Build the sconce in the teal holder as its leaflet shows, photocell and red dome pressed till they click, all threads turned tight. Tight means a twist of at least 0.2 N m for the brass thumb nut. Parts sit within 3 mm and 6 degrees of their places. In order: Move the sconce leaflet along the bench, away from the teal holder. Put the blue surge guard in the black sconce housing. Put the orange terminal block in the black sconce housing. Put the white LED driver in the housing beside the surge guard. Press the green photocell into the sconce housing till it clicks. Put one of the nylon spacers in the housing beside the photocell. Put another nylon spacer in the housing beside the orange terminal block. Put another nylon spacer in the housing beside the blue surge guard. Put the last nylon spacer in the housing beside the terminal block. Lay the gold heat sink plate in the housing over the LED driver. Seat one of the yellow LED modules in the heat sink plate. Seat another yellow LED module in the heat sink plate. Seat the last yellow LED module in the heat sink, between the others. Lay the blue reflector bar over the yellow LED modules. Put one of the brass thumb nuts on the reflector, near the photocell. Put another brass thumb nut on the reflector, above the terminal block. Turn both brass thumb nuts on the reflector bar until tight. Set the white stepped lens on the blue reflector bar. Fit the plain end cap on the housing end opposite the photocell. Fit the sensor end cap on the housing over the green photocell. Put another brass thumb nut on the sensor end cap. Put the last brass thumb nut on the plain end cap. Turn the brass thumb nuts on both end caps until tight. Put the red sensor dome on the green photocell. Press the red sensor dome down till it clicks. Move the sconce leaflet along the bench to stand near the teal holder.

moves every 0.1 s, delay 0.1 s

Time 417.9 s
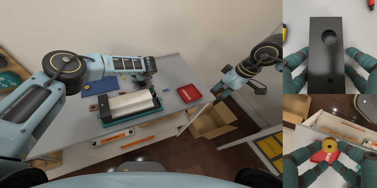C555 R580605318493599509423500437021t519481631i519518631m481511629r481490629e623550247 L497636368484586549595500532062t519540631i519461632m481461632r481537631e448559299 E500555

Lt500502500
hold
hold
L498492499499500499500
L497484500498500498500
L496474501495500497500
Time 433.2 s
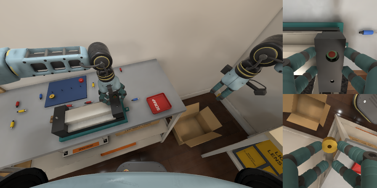C555 R580605318493599509423500437021t519481631i519518631m481511629r481490629e623550247 L467616318502600495595500530041t519528631i519472631m481472631r481529631e398549287 E500555

hold
hold
L500499499
hold
hold
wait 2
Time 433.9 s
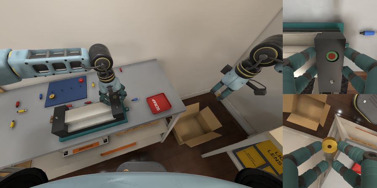C555 R580605318493599509423500437021t519481631i519518631m481511629r481490629e623550248 L467617318501600495595500530041t519528631i519472631m481472631r481528631e398549287 E500555

hold
L499500499t500495499i500509498m500509498r500491498
Lt500499500i500501500m500501500r500499500
Lt500502500i500498500m500498500r500502500
Lt500504500i500496500m500496500r500504500
Lm500496500
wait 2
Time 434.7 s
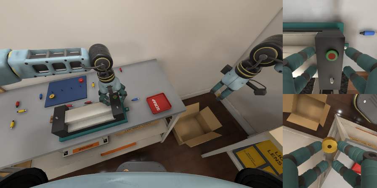C555 R580605318493599509423500437021t519481631i519518631m481511629r481490629e623550248 L467617318501600495595500530049t519533631i519468631m481468631r481533631e398549287 E500555

Lm500498500
hold
Lm500498500
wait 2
L499489499t500502500i500498500m500497500r500502500
L498478499500499500500
L490466501500496500500m500499500
L479462503500491500500
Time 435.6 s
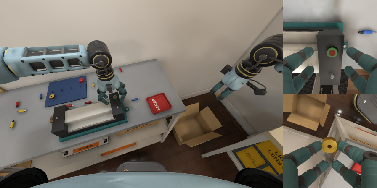C555 R580605318493599509423500437021t519481631i519518631m481511629r481490629e623550247 L466613318502600495595500530052t519534631i519466631m481464631r481534631e398548286 E500555

L460469506499484500500i500499500
L444479510499477500500
L431488513499471499500
L425493514499469499500
L423495513499468499500
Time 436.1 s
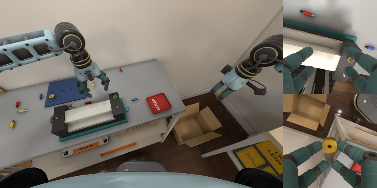C555 R580605318493599509423500437021t519481631i519518631m481511629r481490629e623550248 L447603322504600495583499556053t519535631i519465631m481464631r481535631e387546277 E500555

L423495513499468500500e478503467
L424495513499468500500e482503470
L424495514499468500500e487502476
L423496514499468500500e490502480
L423496514499468501500
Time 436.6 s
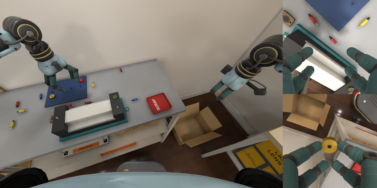C555 R580605318493599509423500437021t519481631i519518631m481511629r481490629e624550248 L415600328509600496548499588053t519535631i519465631m481464631r481535631e377548262 E500555

L423499514500468501500
L426505513500468501500
L435522511500472500500
L447539508500477501500
L465552505500485501500
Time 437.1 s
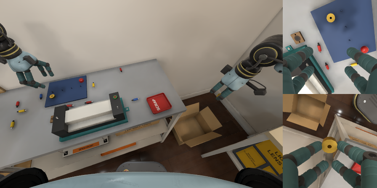C555 R580605318493599509423500437021t519481631i519518631m481511629r481490629e624550248 L385604334511599499505500600053t519535631i519465631m481464631r481535631e376549258 E500555

L481556502
L493551500
L498542499
L500526499
L500513499
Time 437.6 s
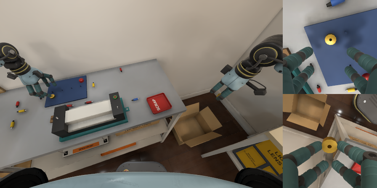C555 R580605318493599509423500437021t519481631i519518631m481511629r481490629e624550248 L378625335511599499496501600053t519535631i519465631m481464631r481535631e377554260 E500555

hold
hold
hold
L500506499t500495500i500505500m500506500r500495500
L501514500m500510500
L501520500501500500500i500505500m500505500r500495500
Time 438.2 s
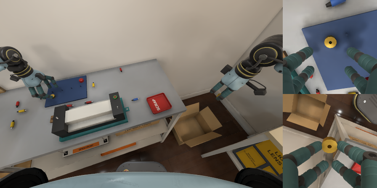C555 R580605318493599509423500437021t519481631i519518631m481511629r481490629e624550248 L378627335510599500496500600052t519534631i519466631m481465631r481534631e377555261 E500555

L501522500t500496500i500505500m500505500r500495500
L501520500t500496500i500505500m500503500r500495500
L500517499t500499500i500503500r500498500
L500510499t500495499i500508498m500508498r500492498
Lt500499500i500503500m500503500r500497500
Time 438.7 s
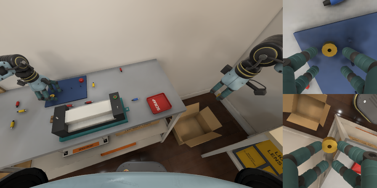C555 R580605318493599509423500437021t519481631i519518631m481511629r481490629e624550248 L378636336510599501496500600038t519527631i519473631m481473631r481527631e378558262 E500555

L501501499t500495499i500508498m500508498r500491498
Lt500500501i500498501m500497501r500502501
Lt500501501
hold
Li500497501
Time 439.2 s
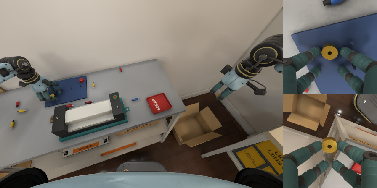C555 R580605318493599509423500437021t519481631i519518631m481511629r481490629e624550248 L378637336510599501496500600031t519524631i519477631m481476630r481523631e378558263 E500555

Li500497500
hold
L501500499i500497500
Lt500501500
Li500500501
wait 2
Lt500488500i500511500m500512500r500489500
Lt500497499i500505499m500505499r500495499
Lt500493498i500513496m500511497r500488497
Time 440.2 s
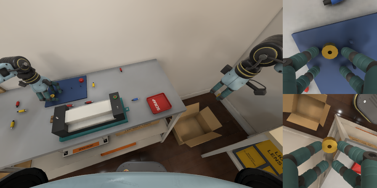C555 R580605318493599509423500437021t519481631i519518631m481511629r481490629e624550248 L378637336510599500495500600032t519523631i519475632m481476631r481523631e378558263 E500555

Lt500489496i500520493m500517494r500483494
hold
hold
Lm500504499
Lm500503499r500497499
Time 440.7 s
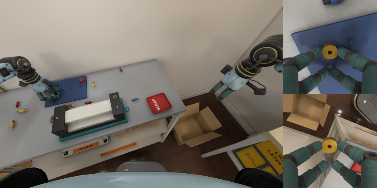C555 R580605318493599509423500437021t519481631i519518631m481511629r481490629e624550248 L378637336510599501496500600020t519518630i519482630m481493627r481506627e378558263 E500555

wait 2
R494499499500482500500 L501489499e499494499
R488499500500465500500 L504479499500499500500e498489496
R483500501500451500500 L514471497500494500500e496489492
R481500501500447500500t500505499i500490496m500499499r500501499 L528470495500488500500e494489489
R481500501500447500500t500506498i500488495m500497498r500503498 L545472492500480500500e495492489
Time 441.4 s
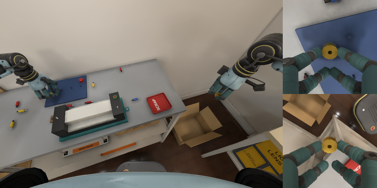C555 R577605318491599506446500416021t519481631i519518631m481511629r481490629e623549250 L380632336510599501494499600020t519518630i519482630m481493627r481506627e377555261 E500555

R481499500500447500500t500508498i500487495m500496498r500505498 L557473491500475500500
R481499500500446500500t500509497i500486494m500495498r500505498 L566475490500471499500
R481499501500446500500t500510497i500485494m500495498r500505498 L570475489500470499500
R481499501501446501500t500511496i500484493m500495498r500505498 L572475489500469499500
R481500501500447501500 L572475488499469499500
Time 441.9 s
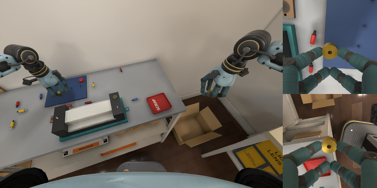C555 R568605319490599497523500403020t519481631i519517630m481507627r481494627e620547259 L403621332508599505459498591020t519518630i519482630m481493627r481506627e375553257 E500555

R481500500500447500500e488492521 L571475488499469499500
R480500501500447500500 L570476489499470499500e513488525
R480499501501446500500 L565478490500472499500
R480499500501446501500 L559480491500475499500
R481499500500446500500 L549483491500479499500
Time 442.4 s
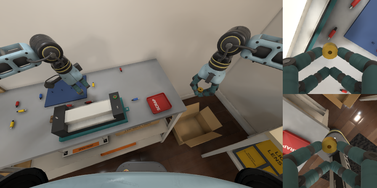C555 R560605320495599490585500448020t519481631i519517630m481507627r481494627e614544268 L432610328506599509424499565020t519518630i519482630m481493627r481506627e379548265 E500555

R480499500500447500500 L539486493500483499500
R480499500500447500500 L525491495
R480500500500447501500e485496517 L512496497500495499500
R480499500500447501500e485495516 Lt500492498i500513496m500501500r500499500
R480499500501447501500e485496515 Lt500495499i500508498m500496501r500503501
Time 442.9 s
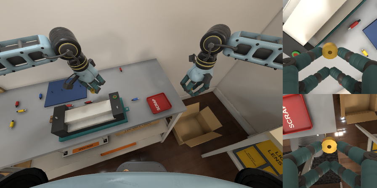C555 R552605320503599489597500525020t519481631i519517630m481507627r481494627e608543276 L447605326504599510411499546020t519518630i519482630m481493627r481506627e385545273 E500555

R480499500501446500500e486498514 Lt500496499i500506498m500495502r500505502
R481500500500446500500e485499514 Li500507498
R481500500500446500500e487499512 Lt500496499
R482500499500450501500e488499510
R487499499500465501500
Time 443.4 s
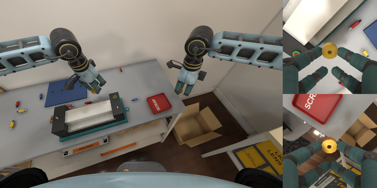C555 R543605320510599494550500587020t519481631i519517630m481507627r481494627e602542282 L447605326504599510411499546021t519518630i519481631m481489629r481511629e385545273 E500555

R493499499500482501500
hold
Rt500507498i500489496m500501500r500499500
Rt500504499i500493498m500504502r500495502
R501500499500500500500
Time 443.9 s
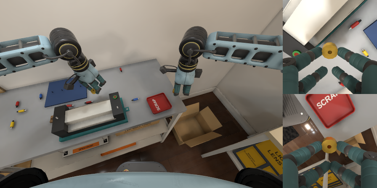C555 R540605321510599498521500598020t519481631i519517630m481507627r481494627e600542283 L447605326504599510411499546021t519519631i519481631m481489629r481511629e385545273 E500555

hold
hold
R500499499 B499501504
B497503517
B493505535
